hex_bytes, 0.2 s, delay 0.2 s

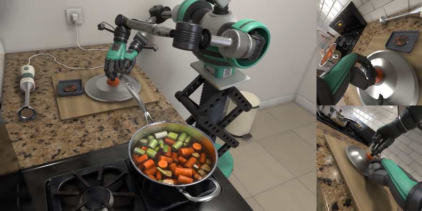R -123 595 1098, -19 89 -42, -38 -46 -80, 0, tips 33 78 95, 29 109 121, 5 40 64, -10 37 59, -22 37 54. L -165 525 980, 0 100 0, 26 0 96, 31, tips 15 -23 124, 24 -70 125, 6 -69 125, -10 -40 59, -21 -40 53. Base. Camera 1521, 4 57 82, 100 -7 0

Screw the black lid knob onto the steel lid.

800800800800800800FFF8008008008087F38028008008008008008008008008008038068027EF7F7D01D437F98138078008008008008008007F37FC7F0800800800800800800
